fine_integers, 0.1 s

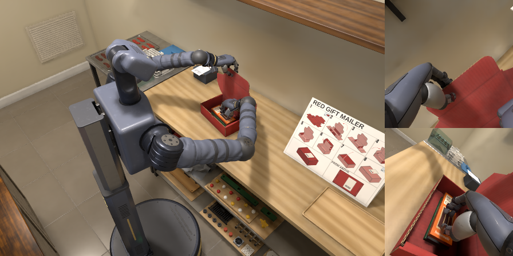R 558 104 860, -1 20 -98, -3 98 20, 22, tips 15 29 124, 23 66 126, 6 66 125, -10 40 66, -22 39 60. L 638 165 1062, 42 -6 -91, -90 12 -42, 4, tips 15 -36 124, 24 -55 126, 6 -54 125, -10 -41 64, -21 -40 58. Base. Camera -174 -882 1975, 34 63 -70, 86 -51 -5
55772,10434,85989,479,-31211,-3225,2188,1528,2906,12400,2349,6597,12556,617,6591,12523,-973,4017,6575,-2155,3896,5951,63829,16544,106187,-18514,21272,-4737,358,1491,-3598,12422,2375,-5546,12568,587,-5367,12515,-989,-4089,6378,-2145,-3952,5793,0,0,0

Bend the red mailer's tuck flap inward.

55783,10468,85419,470,-31199,-3232,2684,1423,2391,12506,2349,6615,12560,616,6608,12529,-981,4055,6519,-2134,3938,5885,64130,16683,106048,-18523,21282,-4733,278,1483,-3717,12349,2355,-5463,12533,588,-5359,12516,-990,-4088,6409,-2114,-3956,5808,0,-1,2
